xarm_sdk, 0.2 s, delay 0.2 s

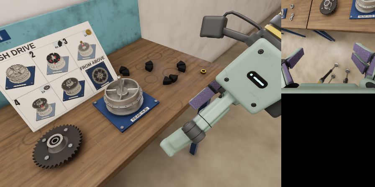R 521 -44 278, 40 44 -80, 23 -90 -38, 120. Base. Camera 438 89 492, 60 -43 -67, -65 -75 -10
arm.set_servo_cartesian([521.1, -44.2, 278.0, -154.6, -27.1, 2.0])
arm.set_gripper_position(849)
base.move(0.0, 0.0, 0.0)

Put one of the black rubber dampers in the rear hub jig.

arm.set_servo_cartesian([522.5, -45.6, 277.2, -154.4, -27.0, 1.9])
base.move(66.8, -42.0, -3.3)
